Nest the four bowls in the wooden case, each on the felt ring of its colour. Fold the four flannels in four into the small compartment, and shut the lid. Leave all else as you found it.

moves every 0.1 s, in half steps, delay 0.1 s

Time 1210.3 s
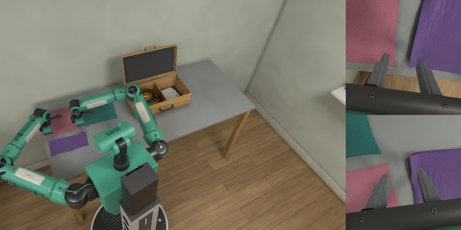C548 R379862529500600499545499411044e468788549 L336861507501600500543499410043e317806416

R503474489500478500506 L489468521500500500503e510482523
R503468486500472500500 L483460532
R502464485500468500504 L477454543501498501500
R498466483501466501500 L468460554501496501500
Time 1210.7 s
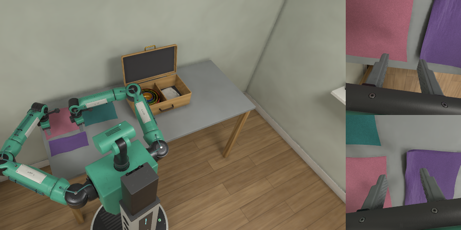C548 R379855526501600499563499422057e468786548 L331853515501600500544500410046e320802422

R497472479501466501503e490492493 L463466561500494500500
R498478477500466500500e486492491 L463474561499494501500
R497482476500466500504 L465482557499494501500
R493486474500466500500 L470488547
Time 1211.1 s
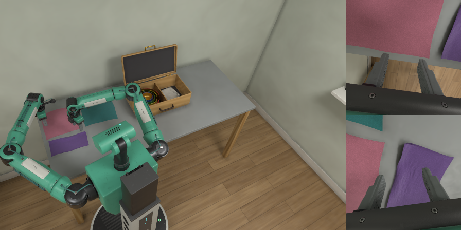C548 R378850521500600500581499441064e467784546 L322847528501600499547499412046e326800436

R491490473500466500504 L476490536501496501500
R493490471500466500500 L485492522
R494490470500466500504 L492494512
R493490471500466500500 L498496507
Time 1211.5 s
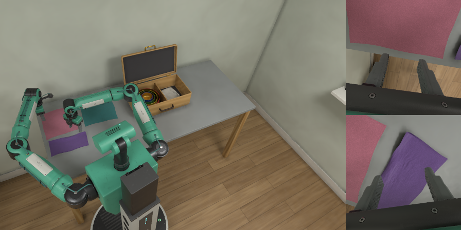C548 R375848515501600500593499464072e463784545 L318845534500600499549499413046e330800442

R493490471500466500504
R494490473500466500500
R494490473500466500503
R493490471501466501500
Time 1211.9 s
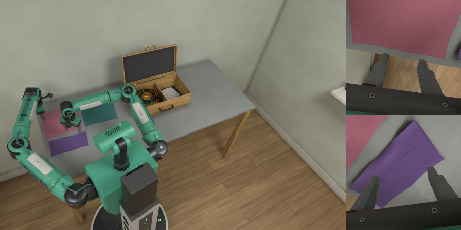C548 R373846509501600500600499490079e460785543 L318845534500600500549500413046e330800442

R493490471501466501504
R494490473500464500500
R493490474500466500504
R491490473500466500500e482500486
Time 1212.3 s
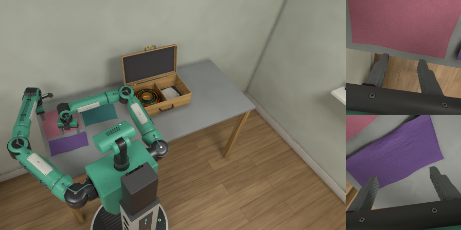C548 R371845503501600500599499517087e456786541 L318845534500600500549500413046e330800442

R493490471500466500500
R494490476500470500500
R497492481500476500503
R498494486500484500500
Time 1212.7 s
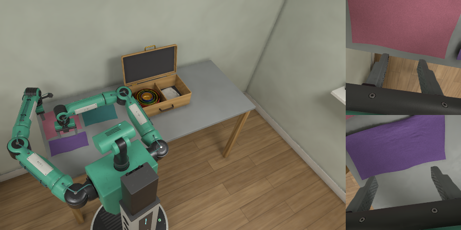C548 R369843498501600500592499539090e453785538 L318845534500600500549500413046e330800442

R500496492500490500500
R502498496
hold
hold
R501502501
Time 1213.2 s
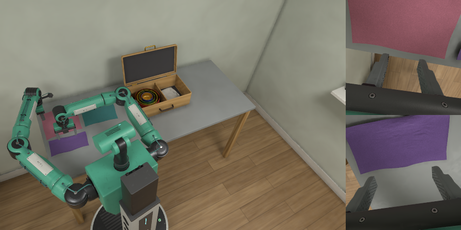C548 R369843497501600500590499543090e452786537 L318845534500600500549500413046e330800442

R500508506
R497518508500502500500
R495526513500504500497
R492536518500506500500
